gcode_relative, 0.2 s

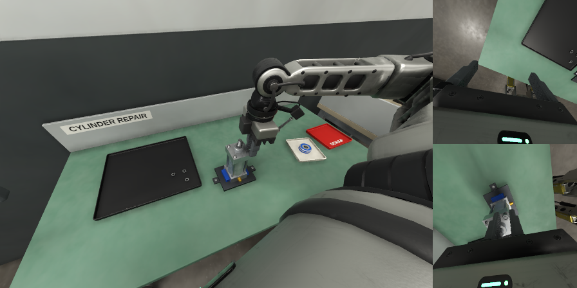R 301 -295 158, 0 0 -100, -92 38 0, 20. L 395 257 253, 0 0 -100, 0 -100 0, 110. Base. Head -33 45. Camera 108 -44 477, 59 -39 -71, -54 -84 0

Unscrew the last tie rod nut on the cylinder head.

T1 G91 G1 X-1.5 Y0.9 Z0.4 A0.0 B0.1 C-23.7 S26.9
